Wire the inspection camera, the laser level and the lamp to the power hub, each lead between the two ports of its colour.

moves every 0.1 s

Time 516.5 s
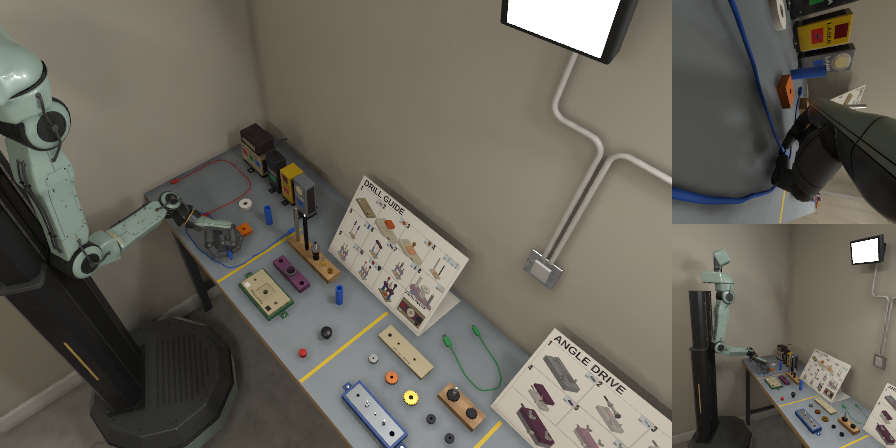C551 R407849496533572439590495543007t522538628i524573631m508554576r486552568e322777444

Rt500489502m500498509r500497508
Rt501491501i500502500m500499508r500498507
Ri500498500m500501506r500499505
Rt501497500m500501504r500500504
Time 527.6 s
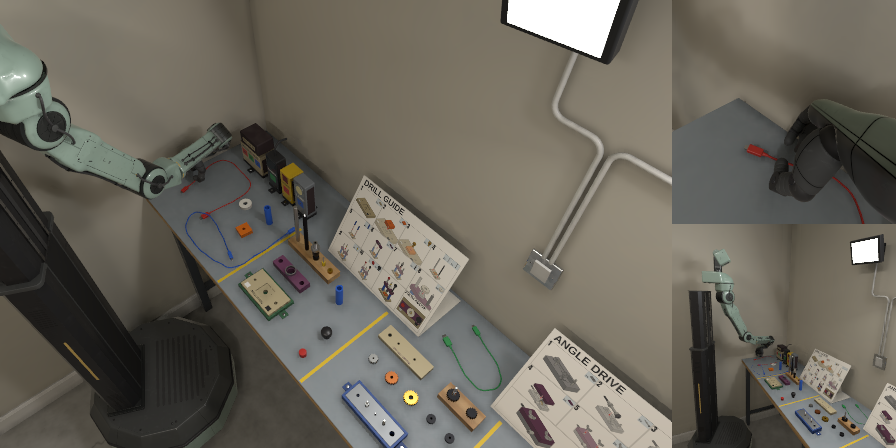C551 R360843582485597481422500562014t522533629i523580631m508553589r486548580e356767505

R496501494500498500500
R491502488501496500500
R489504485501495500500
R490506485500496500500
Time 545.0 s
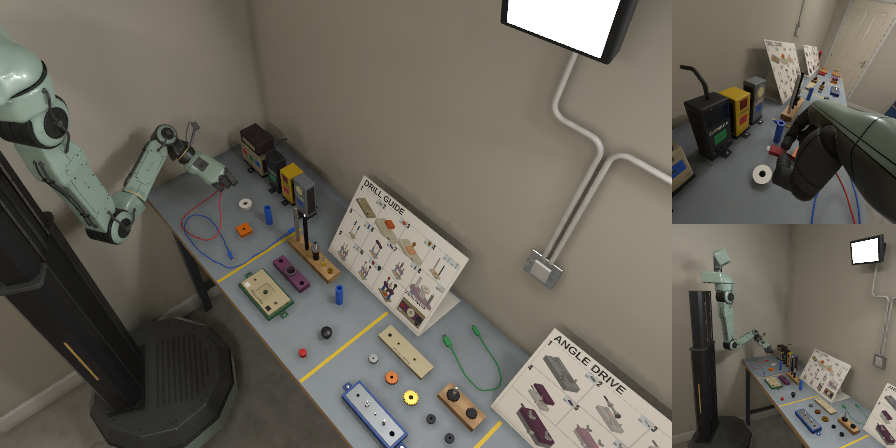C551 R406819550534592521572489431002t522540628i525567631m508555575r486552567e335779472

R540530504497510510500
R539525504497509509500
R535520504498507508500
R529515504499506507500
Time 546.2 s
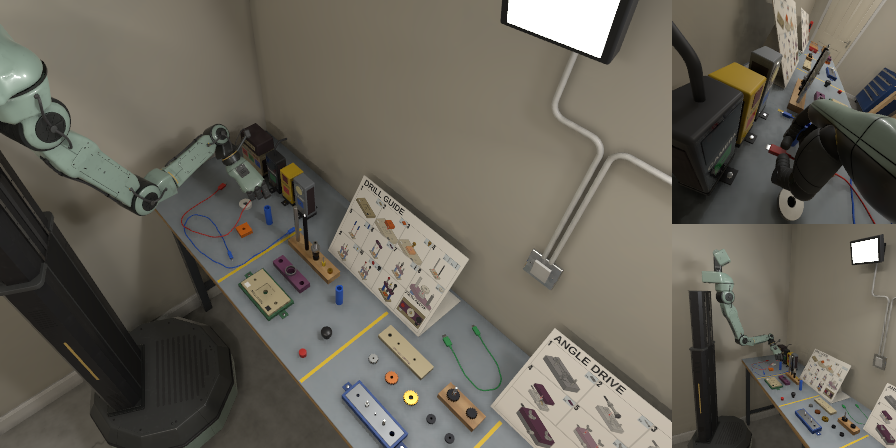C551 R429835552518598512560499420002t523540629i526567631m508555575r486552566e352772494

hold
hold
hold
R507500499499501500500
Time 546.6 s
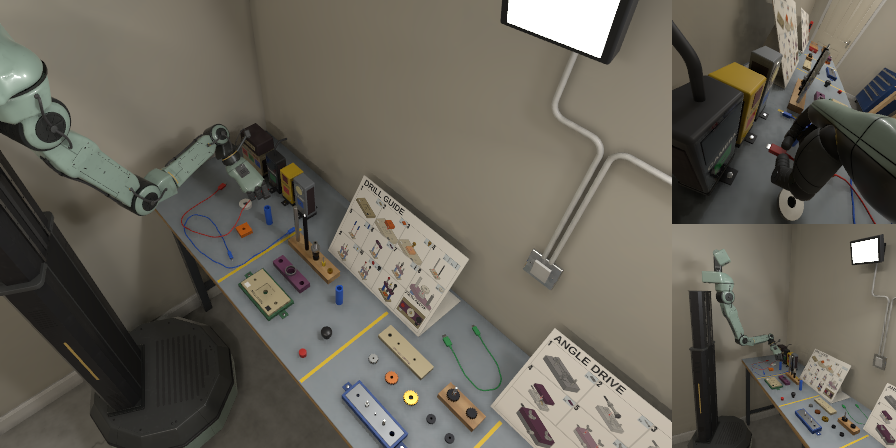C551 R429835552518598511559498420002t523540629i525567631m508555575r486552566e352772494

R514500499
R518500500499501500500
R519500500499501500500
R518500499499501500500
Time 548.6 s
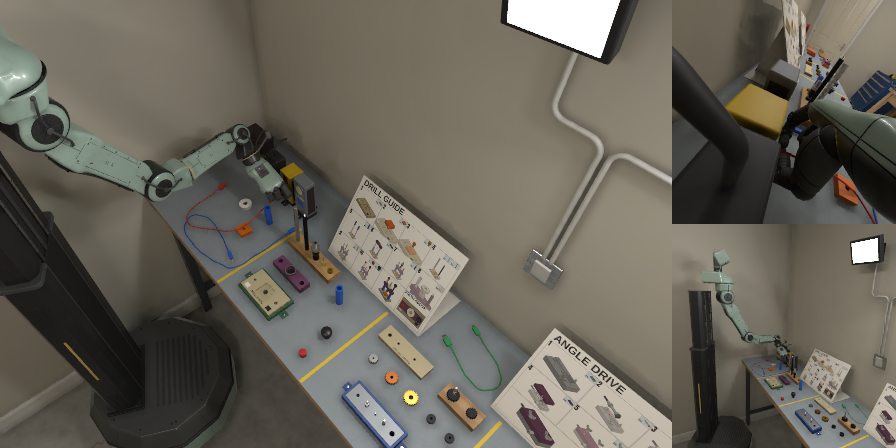C551 R446836551519598508557496418000t521541628i529567631m508554575r486552567e363766502

Rt504518490i498481487
Rt506518490i502481487
hold
hold
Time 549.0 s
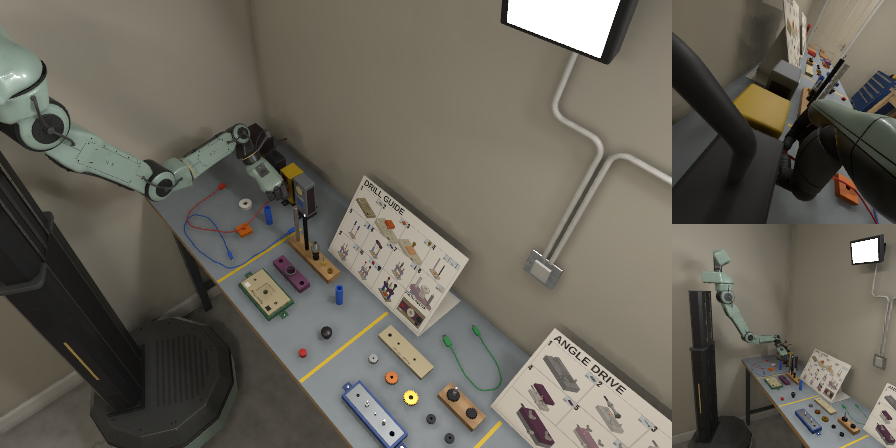C551 R445836552519598508557496418001t521540628i524568631m508554575r486552567e363766503

hold
R501500501
hold
hold
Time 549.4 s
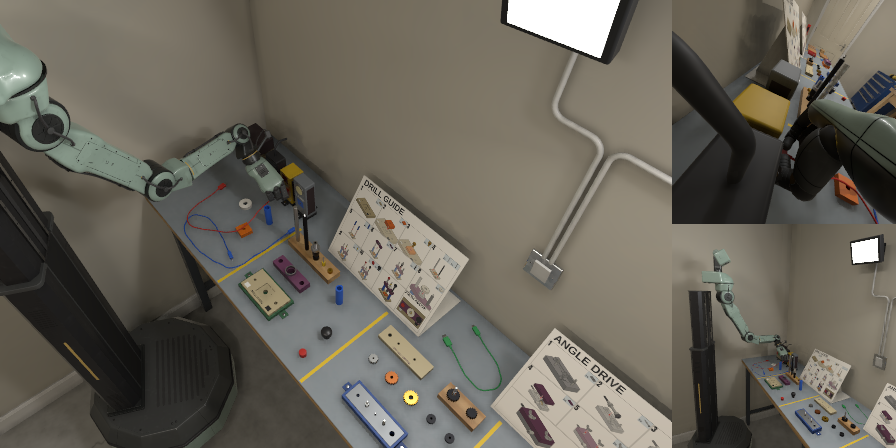C551 R445836552519598508557496418001t521540628i524567631m508554575r486552567e363766503

hold
hold
R502500502
R503500502
R504499503
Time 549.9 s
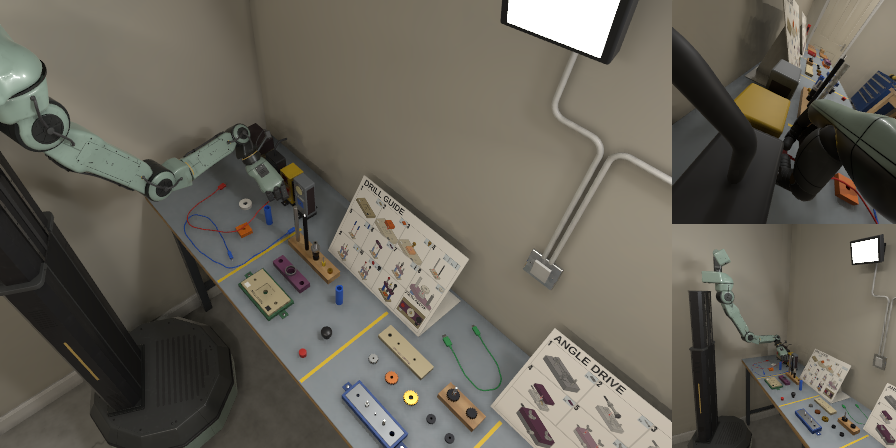C551 R445836552519598508557496418001t521540628i524567631m508554575r486552567e363766503

hold
R504499504
R505499504
R505499504
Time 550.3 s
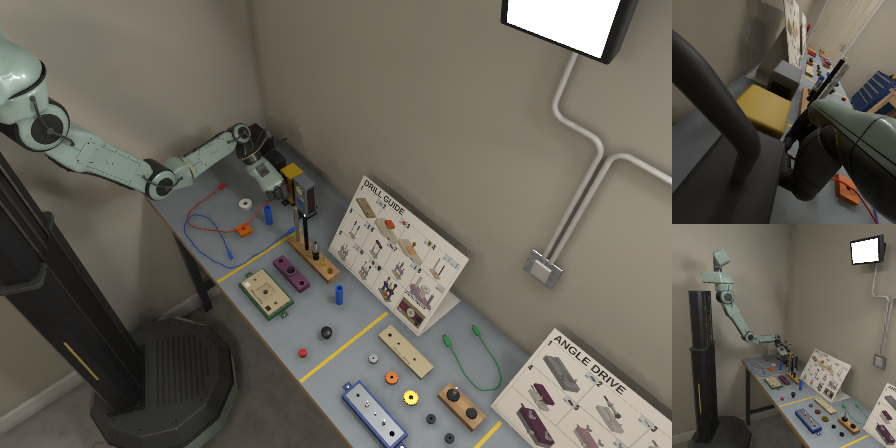C551 R446836552518598508557496418001t521541628i524567631m508554575r486552567e364766503

R505499505
hold
R505499505
R505500505500499500500
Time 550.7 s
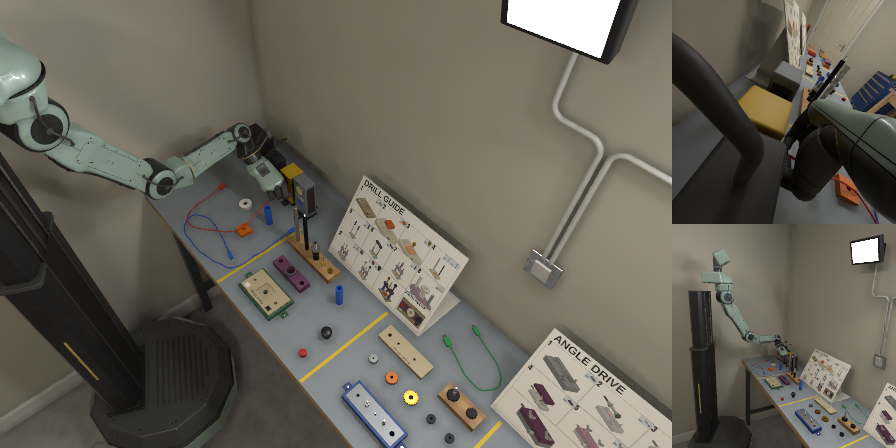C551 R446836552518598508557496418001t521541628i524568631m508554575r486552567e364765504

R505500504
R505500504500497500500
R505499504500496500500
R505499504501496500500
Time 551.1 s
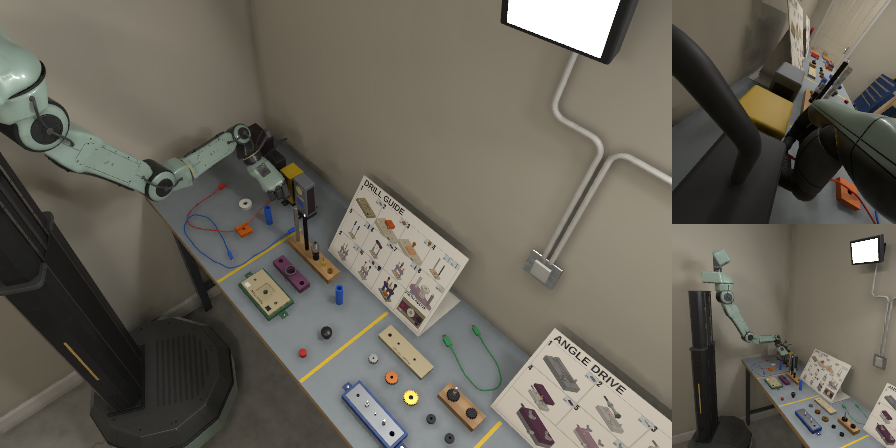C551 R446836552518598508560495420001t521540628i524568631m508554575r486552567e363766503

R505500504501497500500
R504499505500501500500
R503499506500505500500
R503500507500507500500t507519490i504482488
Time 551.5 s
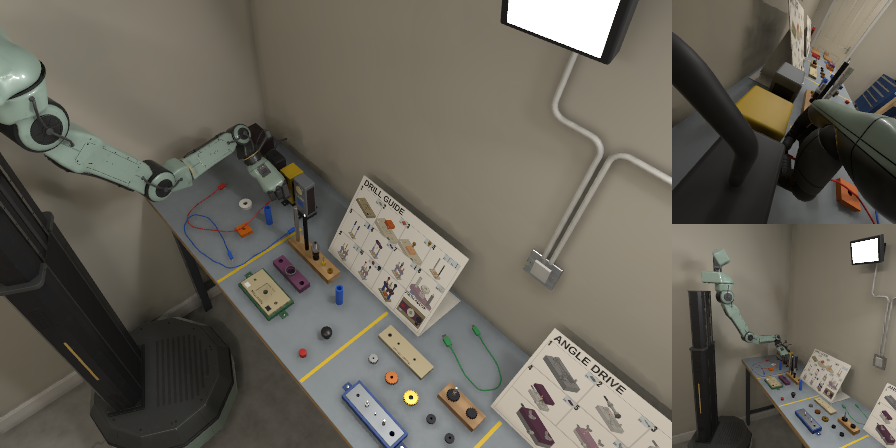C551 R446836552518598508559496419001t520540628i524568631m508554575r486552567e364766503

R503500507500507500500
R502500505500506500500
R502499504500504500500
R503499504500500500500
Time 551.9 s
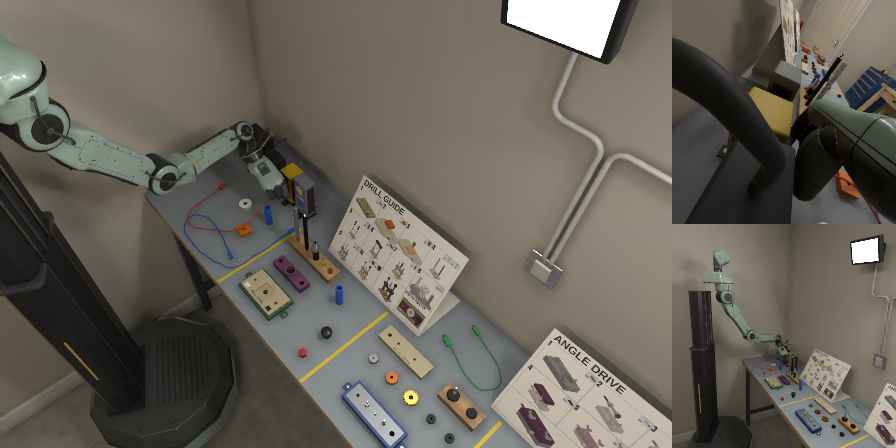C551 R447836553519598506551496414001t521540628i525568631m508554575r486552567e366763507

R503499503500497500500
R504499503500496500500
R504499503500496500500
R504499503501497500500
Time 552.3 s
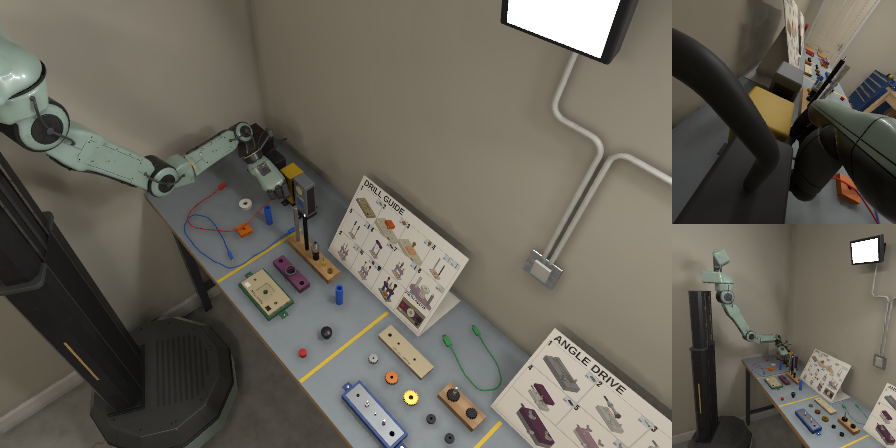C551 R447836553518598507556495417001t521540628i525568631m508554575r486552567e365764505

hold
hold
R502499502
R500500501
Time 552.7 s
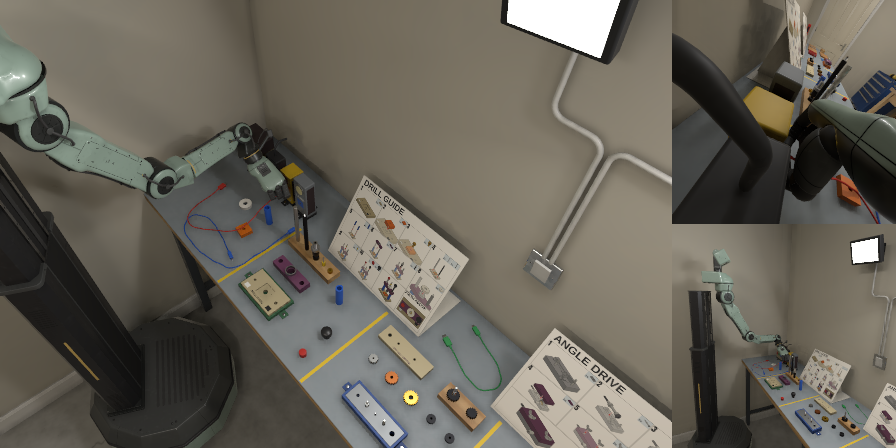C551 R447836553518598508557496418001t521540628i525568631m508554575r486552567e364765504

R498500500
R497500498
hold
hold
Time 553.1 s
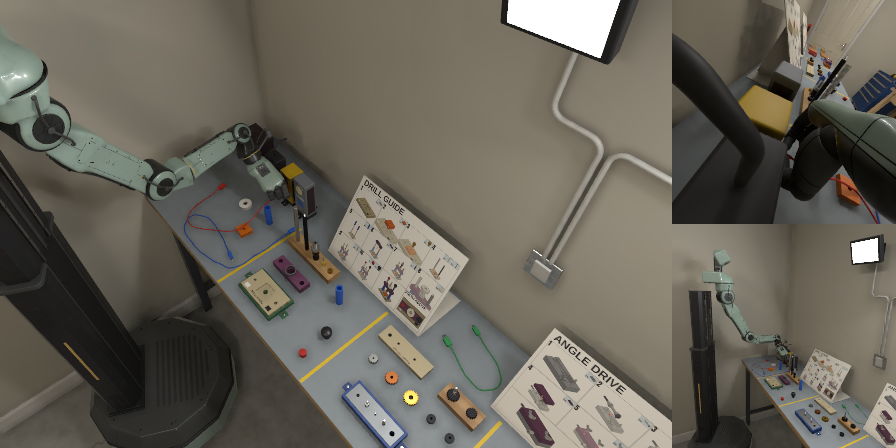C551 R446836552519598508557496418001t523540629i525567631m508554575r486552567e363766503

hold
hold
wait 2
Rt502510495i502490494
Rt500501500i500499500
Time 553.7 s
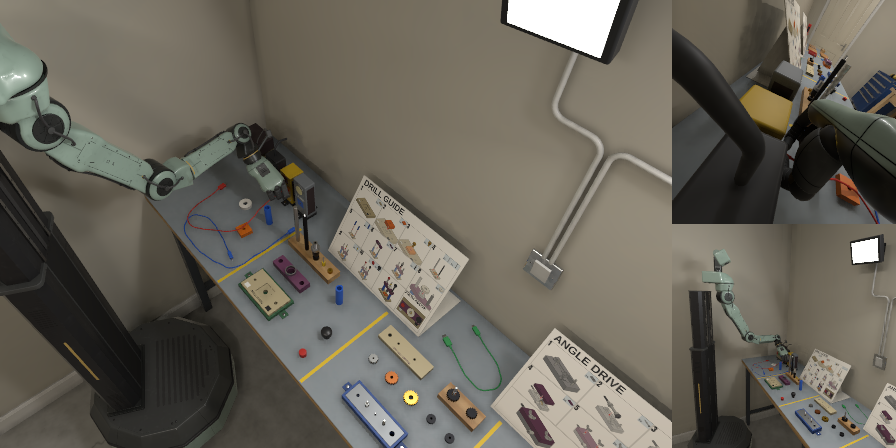C551 R446836552518598508557496418001t524540629i525567631m508554575r486552567e363766503

Rt500499500i500501500
Rt500499500
Rt500499500i500501500
Rt500499500i500501500
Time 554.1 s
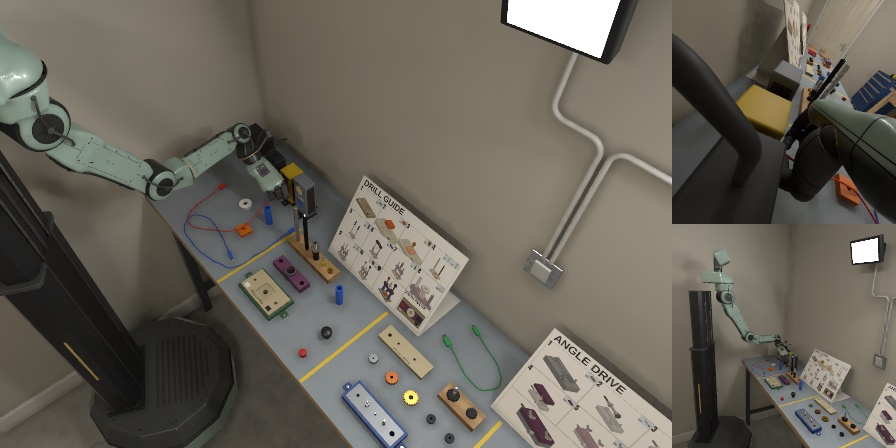C551 R446836552518598508557496418004t524538629i525569631m508554575r486552567e363766503

Rt500495499i499506499m500500501r500500501
Rt500491500i499511499m500499506r500498505
Rt499491500i498511499m500498509r500499506
Rt499496500i499507500m500498509r500499506
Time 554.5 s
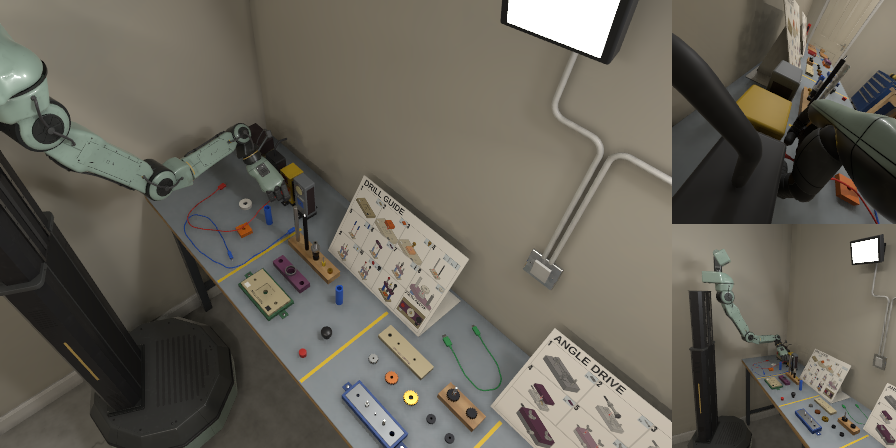C551 R446836552518598508557496418018t523529629i523580630m508552583r486551573e363766503

Rt499501500m500500507r500499506
Rm500501505r500498505
R500499500r500498504
hold
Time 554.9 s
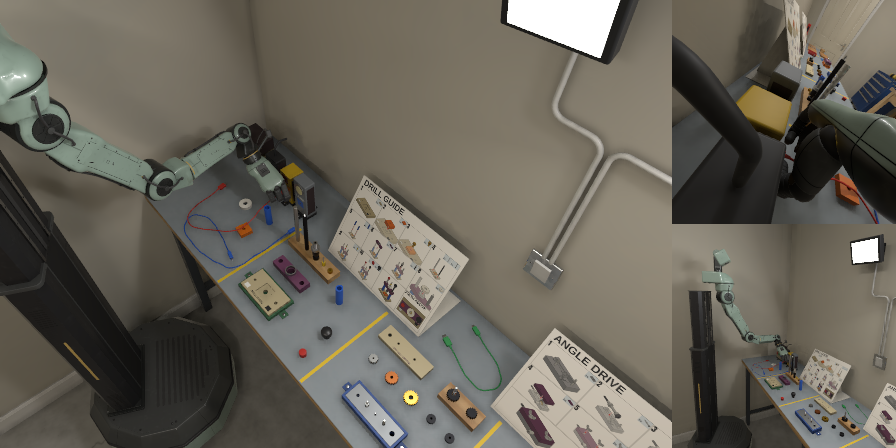C551 R446836552518598508557496418017t522531629i523581630m508552589r487548579e363766503

R499498500500499500500
R499496499499497499500
R497494498499495499500
R495493497500493499500
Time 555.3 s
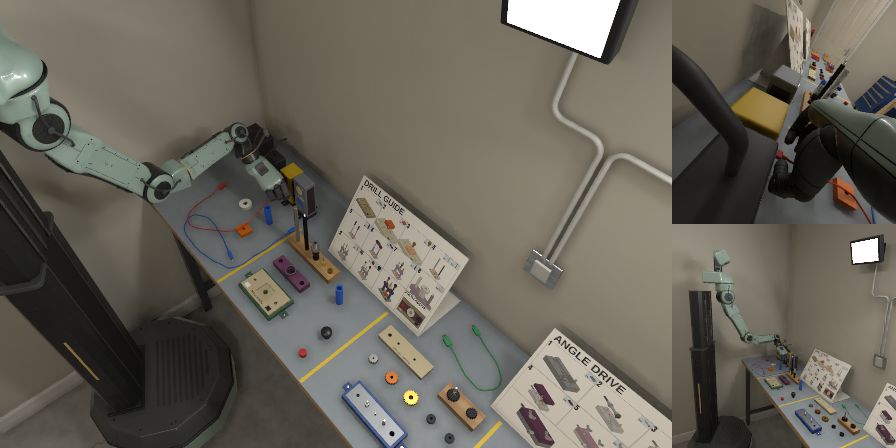C551 R445834552519598508561495421017t522531629i523581630m508552589r487548579e362767501

R493493497499490498500
R491492498499488497500
R489493499498485497500
R487493500498482496500
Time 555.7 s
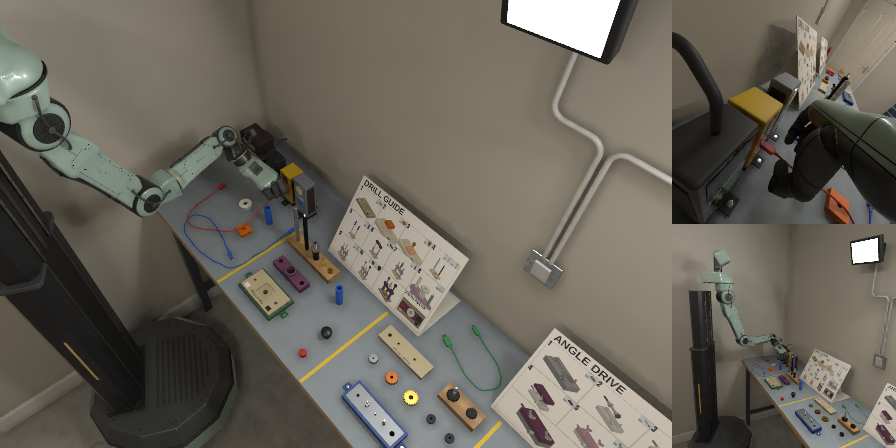C551 R441830551521597510576490436017t522531629i523581630m508552589r487548579e354772493

R485494501498480495500
R483495502497478495500
R482496504497475494500
R481497505497474493500
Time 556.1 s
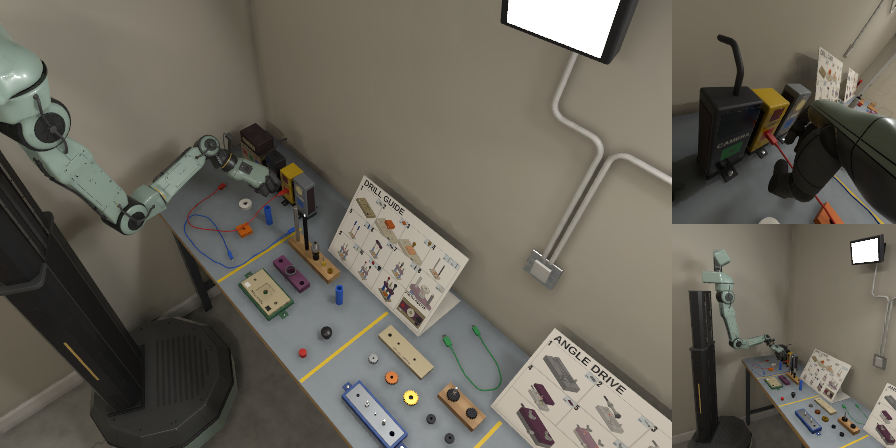C551 R433828553525596513592481467017t522531629i523581630m508552589r487548579e344777481

R480498506496473493500
R480500507496473493500
R480501508496473493500
R481501508496473493500
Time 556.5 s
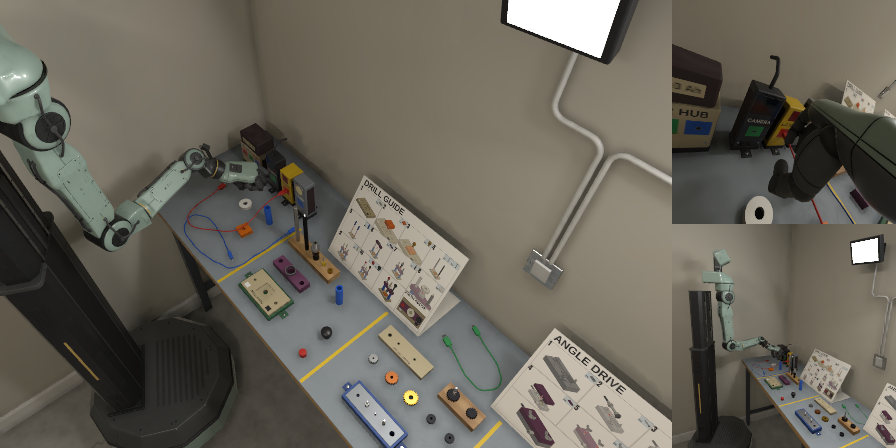C551 R425828556528594517595470508017t522531629i523581630m508552589r487548579e336779468

R481502509497474493500
R481503509497473493500
R482503509496474493500
R484503509497477494500
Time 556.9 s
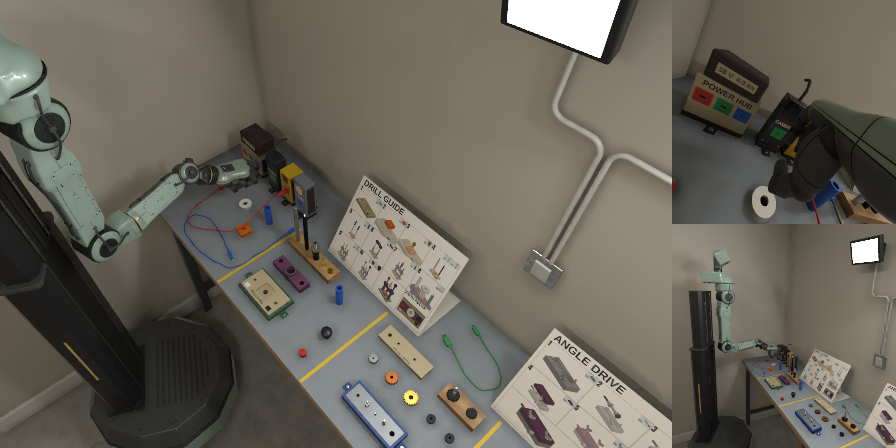C551 R417829560531592522580462546017t522531629i523581630m508552589r487548579e330780459

R486504508497479494500
R488504507497481494500
R489504506498483495500
R490503506498484496500
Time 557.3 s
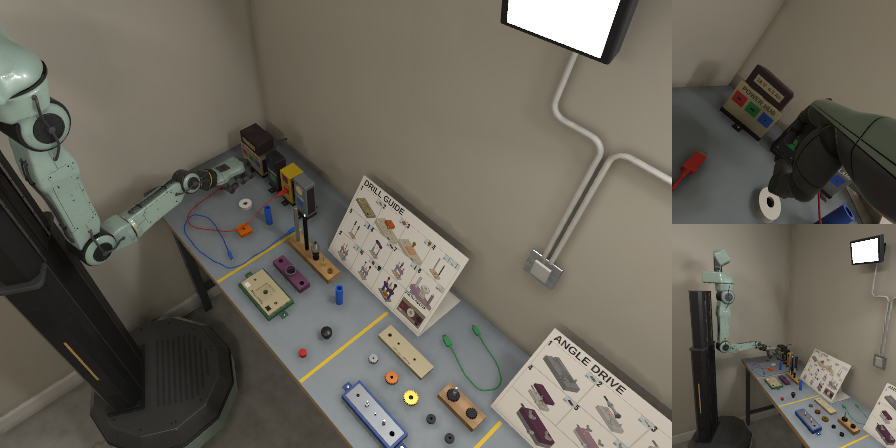C551 R411830563532591526561459568017t522531629i523581630m508552589r487548579e328779456

R493502505499489497500
R497501502500495499500
hold
hold
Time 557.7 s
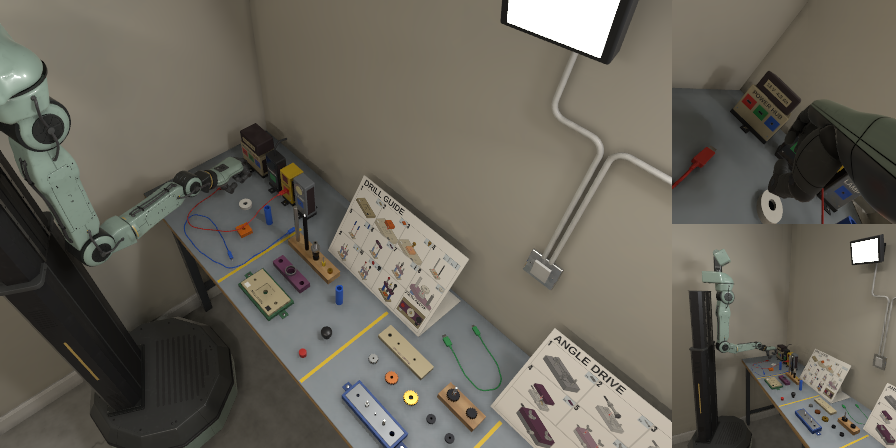C551 R410830564532590528555458572017t522531629i523581630m508552589r487548579e327779455

R496501503499494499500
R492502505498488496500
R491503506498486495500
R491503506498486495500
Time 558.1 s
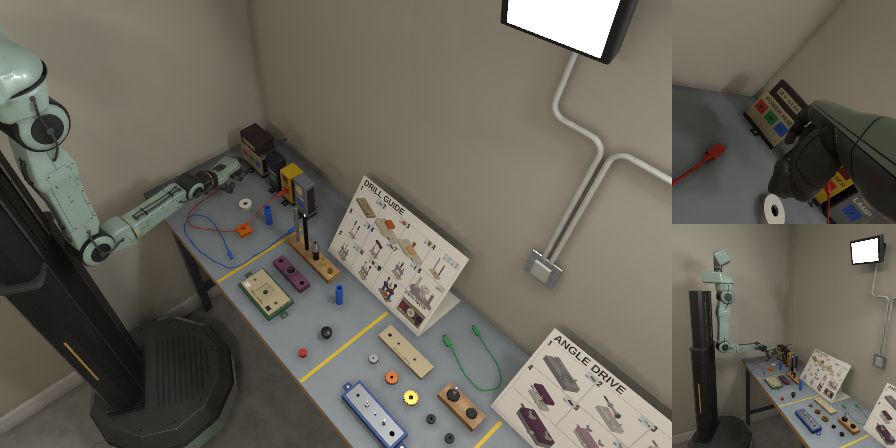C551 R407831567532589531539458582017t522531629i523581630m508552589r487548579e327779456

R491502505498485495500
R491503505497485495500
R491503506497485495500
R490503506497483494500
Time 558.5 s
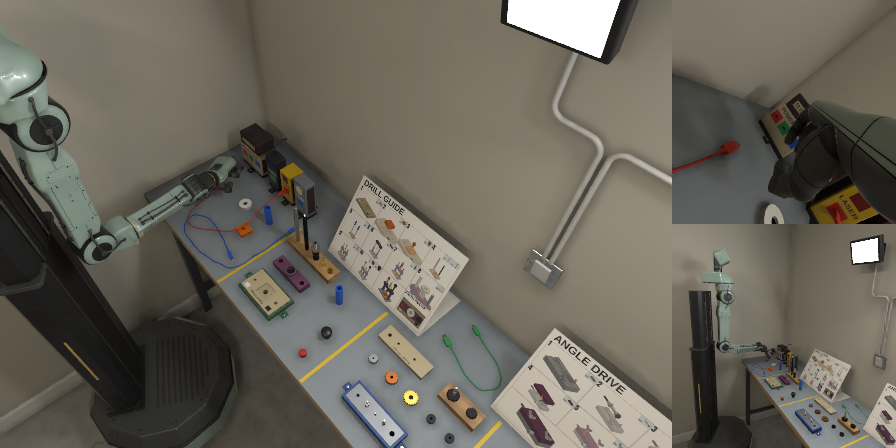C551 R403832569532588535516459590017t522531629i523581630m508552589r487548579e328779457

R489504506497482493500
R488504507497480492500
R487505507497478490500
R487506507496476489500
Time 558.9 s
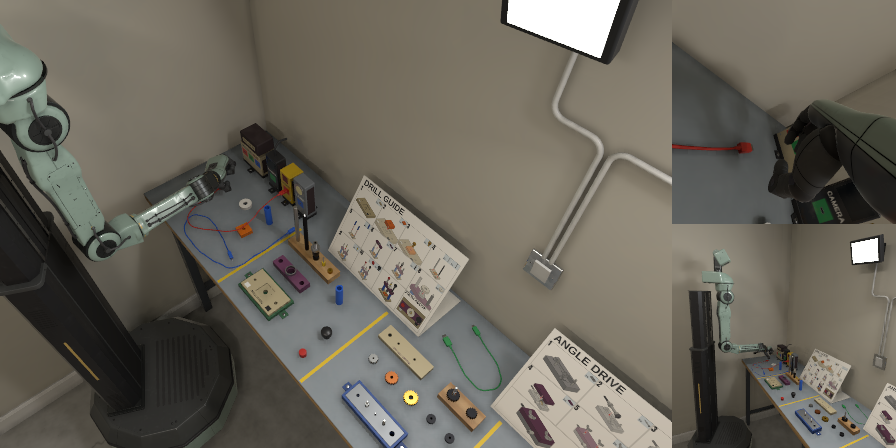C551 R397834573533585540481464591017t522531629i523581630m508552589r487548579e330780460

R487506507496475488500
R487506507496475488500
R488507505496475488500
R490508504496477488500
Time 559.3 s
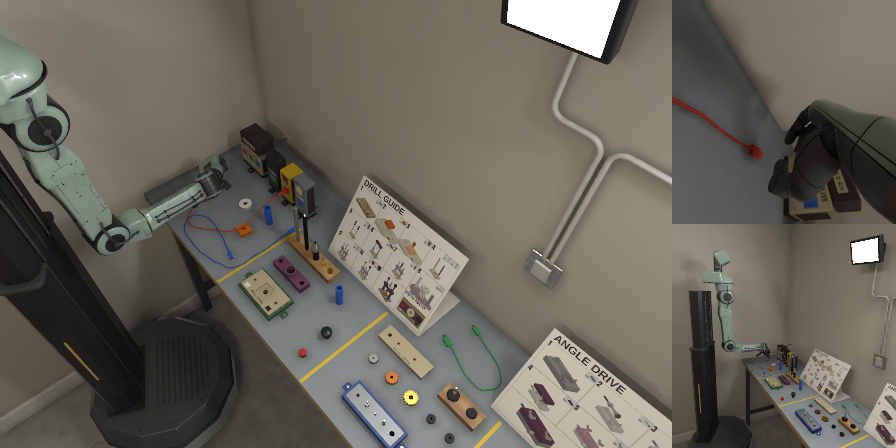C551 R392837576532582548443477578017t522531629i523581630m508552589r487548579e335780465

R491508503496480489500
R493507502496482490500
R495507501497486492500
R498506500497489493500
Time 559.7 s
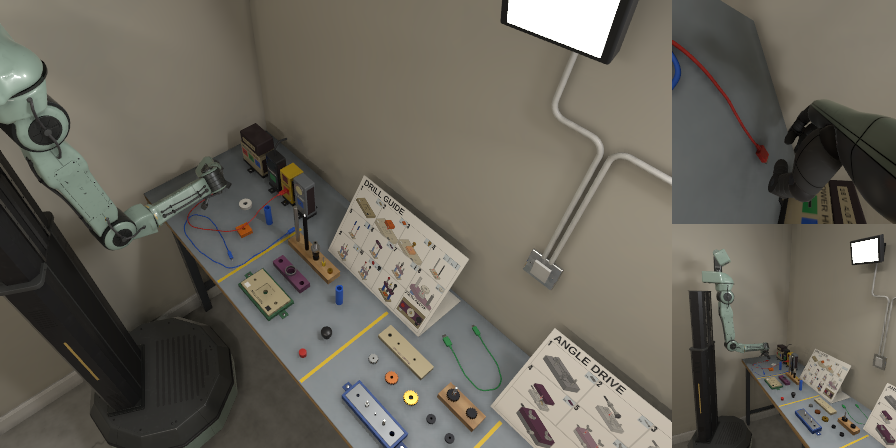C551 R389840577532579552423490562017t522531629i523581630m508552589r487548579e339779469

R499505500498492495500
R499504500499495497500
R499503500
R500502500
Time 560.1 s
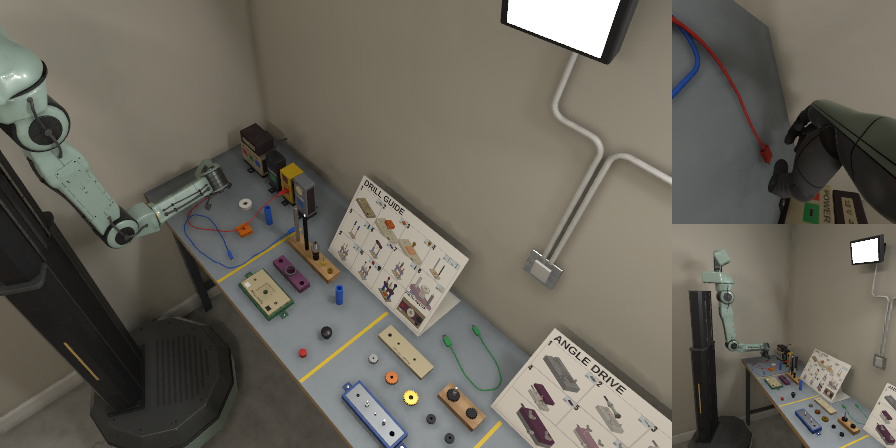C551 R388842577532579553418494557017t522531629i523581630m508552589r487548579e340779470

hold
hold
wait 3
R499502498503503498500
R498505497505506495500
